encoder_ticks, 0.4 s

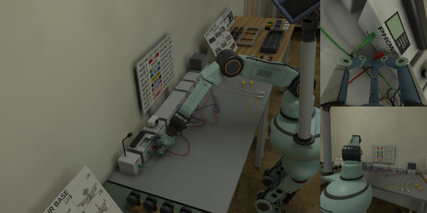R joints -35 55 82 116 -23 -24, 593 336 844, 53 -1 -85, 35 -91 23, 0, tips 0 -8 133, 6 4 130, -7 6 134. Torso joints 303. Base. Camera -65 1486 1977, 40 -73 -55, -90 -42 -9
1650,2673,2985,3370,1781,1774,0,0,-8,133,6,4,130,-7,6,134,303,0,0,2048

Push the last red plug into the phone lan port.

1657,2684,2959,3401,1778,1735,0,0,4,124,-3,-2,123,8,-4,121,303,0,0,2048
